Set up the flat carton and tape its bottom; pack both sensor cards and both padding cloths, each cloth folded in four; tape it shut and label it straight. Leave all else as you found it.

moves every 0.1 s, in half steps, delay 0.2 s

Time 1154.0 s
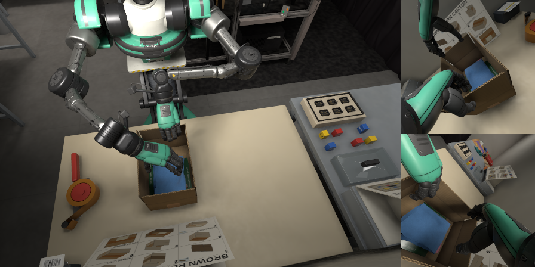C559 R470673319504597476599499514078t515501625i521594626m504595625r488596621l472597606e389644383 L466687363500600500482500598031t515476624i521431626m504430625r487430621l473428609e542649416

R508502438489498498500t499502499i500494499m500488500r500493500l500490502
R509502447489498498500t500509499i500491499m500488500r500489500l500490502
R507504458490498499500t500503500i500498500m500499500r500494500
R504512477492500501500t501516498i500490499m500496499r500493500l500494500
R502520491t500502500i500496500m500497500r500497500l500496500
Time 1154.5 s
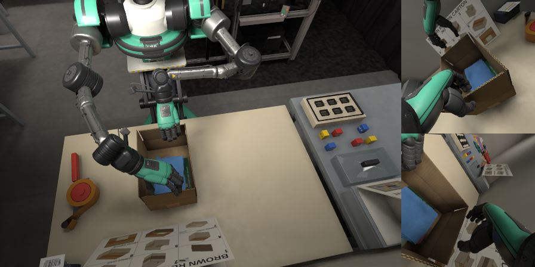C559 R472673303506594467599499515056t515511625i521583625m504582625r488585621l472585609e404638383 L466687362500600500482500598031t515476624i521431626m504430625r487430621l473428609e542649416

R498534499t500499500i500499500m500498500r500497500
R499540502t500511498i500493499m500495499l500499500
R499538502t500499500i501500500m500499500
R500530503
R500520503i501504501
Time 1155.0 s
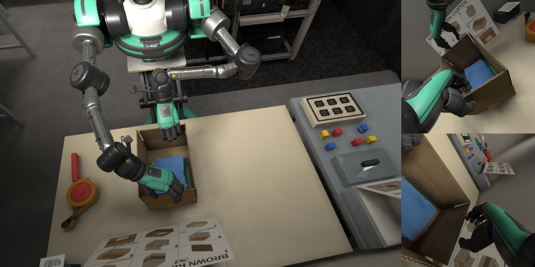C559 R473679300506593463599499515044t515518624i520577625m504578625r488578621l472580609e407639384 L466687363500600500482500598031t515476624i521431626m504430625r487430621l473428609e542649416

Ri501503501
Ri502503501 Lt501498500
Lt501497500
R500510503
R499508507i503502500 L500498497
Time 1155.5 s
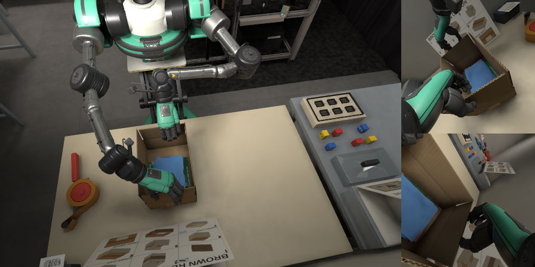C559 R473682300507593463599498514045t515517624i519577625m504577625r488578621l472580609e406641384 L466687363500600500482500598032t515477624i521431626m504430625r487430621l473428609e542649416

R498506509503498503500 L501498496
R498504511505498504500i504502500 L501498493t500497500
R498502511506498505500 L502498491500502500500t500496499
R497502513505498504500i503500500 L502496491t500495499
R498502514506498502500i503499500 L502496491t500493499
